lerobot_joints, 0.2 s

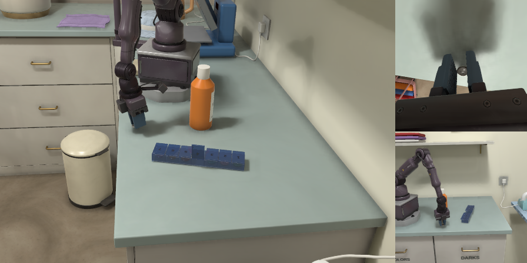R joints 6 49 0 115 19 25 24, 332 -15 32, -11 15 -98, 75 67 1, 18. Camera 1380 355 652, -85 -14 -51, -19 98 5
{"j1.pos": 6.4, "j2.pos": 49.1, "j3.pos": -0.4, "j4.pos": 114.5, "j5.pos": 18.8, "j6.pos": 25.1, "j7.pos": 23.8, "grip.pos": 19}

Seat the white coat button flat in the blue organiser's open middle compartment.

{"j1.pos": 5.3, "j2.pos": 47.8, "j3.pos": 1.9, "j4.pos": 111.5, "j5.pos": 23.3, "j6.pos": 30.5, "j7.pos": 29.0, "grip.pos": 17}
